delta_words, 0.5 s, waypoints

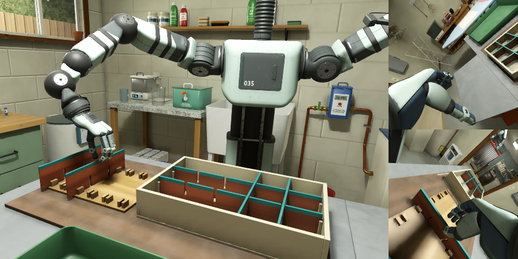R -232 248 659, 0 100 0, 96 0 -27, 19, tips 12 24 105, 18 56 106, 3 55 105, -11 56 102. L 456 21 564, 0 100 0, 16 0 99, 81, tips 13 10 103, 18 -89 104, 3 -89 105, -11 -90 102. Base. Camera 334, 1 25 97, 100 -3 0

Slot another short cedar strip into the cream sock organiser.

R down 22 tipaway 0 open 1t500500500i500500500m500500500r500500500 L right 0 tipaway 0 B500500500
